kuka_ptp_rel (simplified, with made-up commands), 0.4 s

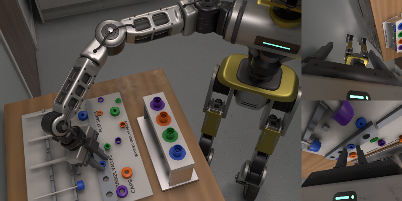R joints 90 53 -116 52 -44 79 -112, 495 -386 40, -9 49 -87, -98 -17 0, 28. L joints 151 40 -109 108 140 -98 64, 307 149 382, 0 0 -100, 0 -100 0, 110. Torso joints 421. Base. Camera 848 -81 910, -57 -23 -79, -37 93 0

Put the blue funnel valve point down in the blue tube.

R: PTP_REL {A1 -0.05, A2 0.14, A3 0.00, A4 0.19, A5 0.00, A6 -0.08, A7 -0.06}
R: GRIP(25.0)
